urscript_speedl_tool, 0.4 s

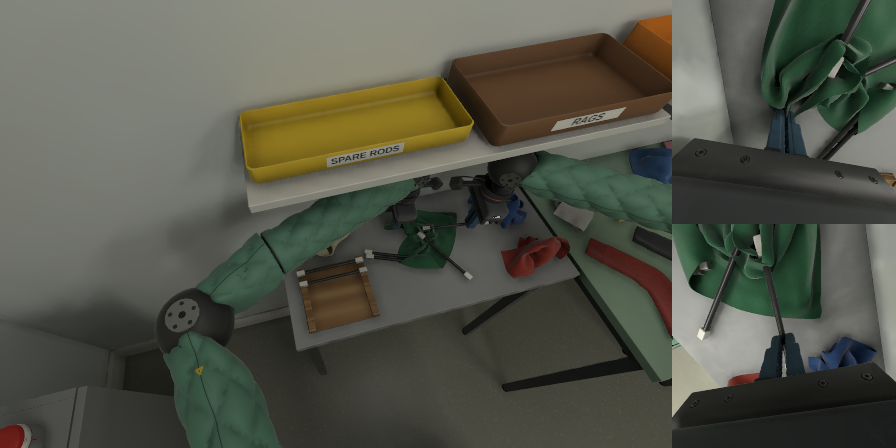R 330 697 432, -6 100 -1, -4 1 100, 7. L 143 727 451, 0 100 0, 9 0 -100, 2. Base. Camera 748, -2 85 52, 100 3 0

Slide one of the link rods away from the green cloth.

speedl(in_tool([0.000, 0.000, 0.000, 0.00, 0.00, 0.00]), a=5) # right
rq_move(240) # right
speedl(in_tool([-0.016, 0.015, -0.011, 0.00, 0.00, 0.00]), a=5) # left
rq_move(253) # left
set_base([0.000, 0.000, 0.000])
